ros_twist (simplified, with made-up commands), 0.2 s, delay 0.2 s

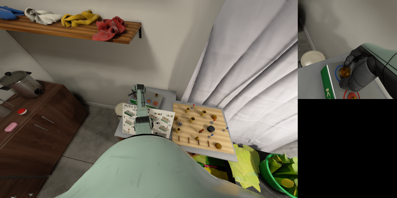R 790 106 877, 1 0 -100, 95 30 1, 44, tips 19 24 149, 30 88 150, 8 88 150, -13 48 80. Base. Camera 104 29 1727, 60 -6 -80, -7 -100 2

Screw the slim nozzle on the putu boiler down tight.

twist: {linear: {x: 0.000, y: 0.000, z: 0.000}, angular: {x: -0.04, y: 0.00, z: 0.90}}
gripper: {position: 0.044}
thumb: {thumb_x: 0.000, thumb_y: 0.000, thumb_z: 0.000}
index: {index_x: 0.000, index_y: 0.000, index_z: 0.000}
middle: {middle_x: 0.000, middle_y: 0.000, middle_z: 0.000}
ring: {ring_x: 0.000, ring_y: 0.000, ring_z: 0.000}
cmd_vel: {linear: {x: 0.000, y: 0.000}, angular: {z: 0.00}}
